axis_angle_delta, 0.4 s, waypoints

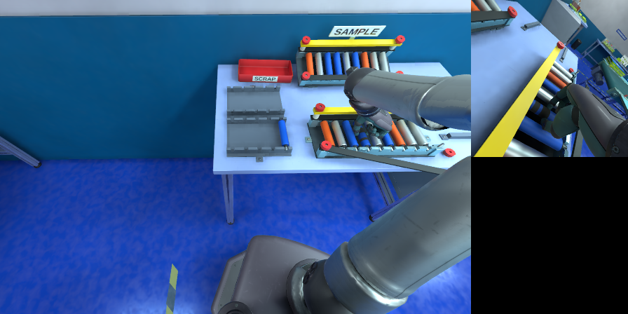R 558 -67 34, 1 0 -100, 36 -93 0, 10, tips 15 29 124, 15 65 125, 7 44 74, -10 40 66, -22 39 59. Base. Camera 6 177 573, 50 18 -85, 34 -94 0

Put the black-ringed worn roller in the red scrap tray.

position: 0.0 0.0 -0.2; rotation: 0.62 0.76 -0.17 0.2; gripper: 0.0; thumb: 0.0 0.9 -0.2; index: 0.2 -1.1 -0.3; middle: 0.0 0.0 -0.2; ring: 0.0 0.0 -0.1; little: 0.1 0.0 -0.1
base: 0.0 0.0 0.0
